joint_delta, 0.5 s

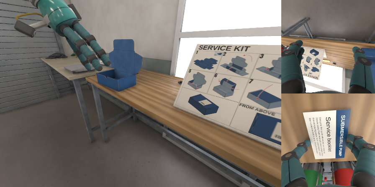R joints 38 101 -67 87 107 -50 38, 313 -617 16, 0 -1 -100, 70 -71 0, 96, tips 0 -56 145, 12 57 146, -12 57 146. L joints 75 58 -46 98 -84 81 93, 503 125 218, 7 -43 -90, 78 58 -22, 126, tips 0 75 145, 12 -73 146, -12 -73 146. Torso joints 472. Base. Head -1 26. Camera 199 -2 274, 90 -1 -44, -2 -100 0

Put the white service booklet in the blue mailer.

R501498500498499498501498t500501501i500498501m500499500 L500498499496500500498500t500499500i500500500m500500500 B429575500
